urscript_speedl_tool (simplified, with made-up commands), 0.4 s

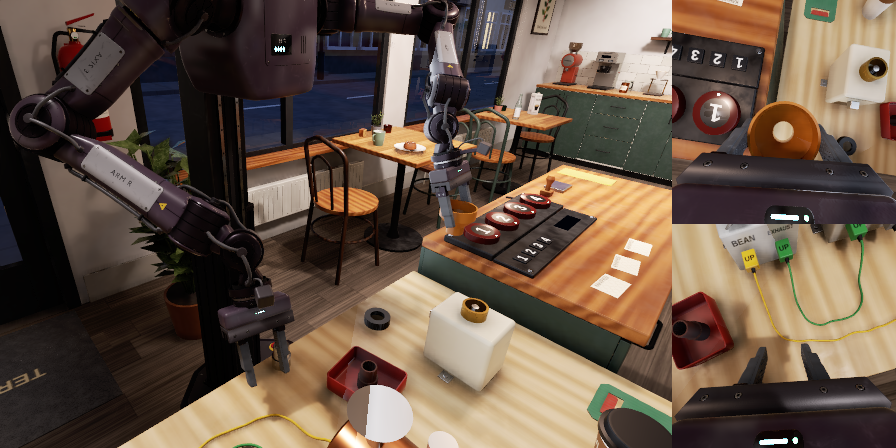R -89 515 483, 23 91 -36, -85 0 -53, 48. L 306 376 838, 29 92 -26, -66 0 -75, 84. Base. Camera 595, 2 44 90, 100 -5 0

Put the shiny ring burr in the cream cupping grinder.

right: speedl(in_tool([-0.003, -0.007, -0.013, 0.00, 0.00, 0.00]), a=5)
right: rq_move(125)
left: speedl(in_tool([-0.001, 0.000, -0.001, 0.00, 0.00, 0.00]), a=5)
left: rq_move(74)
set_base([0.000, 0.000, 0.000])
